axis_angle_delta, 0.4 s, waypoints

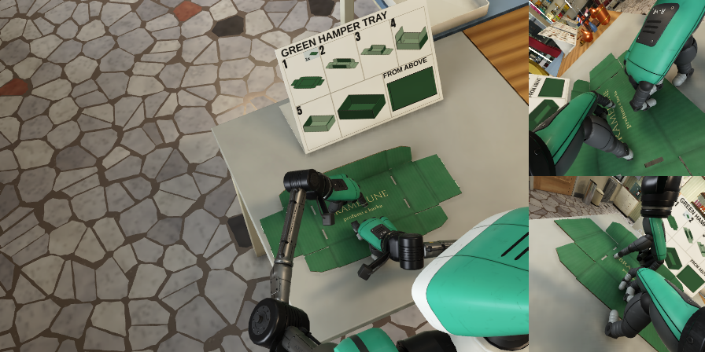R 449 25 -1, 12 2 -99, 98 16 12, 25, tips 16 19 106, 16 75 108, 6 43 75, -10 40 66, -22 39 60. L 555 33 15, 2 1 -100, -2 100 1, 61, tips 13 3 125, 15 -101 125, 6 -45 63, -10 -42 56, -22 -42 51. Base. Camera -138 341 1327, 55 -10 -83, -35 -93 -12

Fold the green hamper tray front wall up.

right position: 0.9 -0.1 -0.7; rotation: -0.51 -0.74 -0.45 0.2; gripper: 2.6; thumb: 0.0 0.0 0.1; index: 0.0 0.0 0.0; middle: 0.0 0.1 0.0; ring: 0.0 0.0 0.0; little: 0.0 0.0 0.0
left position: 0.1 0.4 -1.5; rotation: 0.95 0.29 0.08 1.7; gripper: 4.6; thumb: 0.3 -0.7 0.2; index: 0.1 1.2 0.3; middle: 0.0 0.1 0.0; ring: 0.0 0.1 0.1; little: 0.0 0.0 0.0
base: 0.0 0.0 0.0
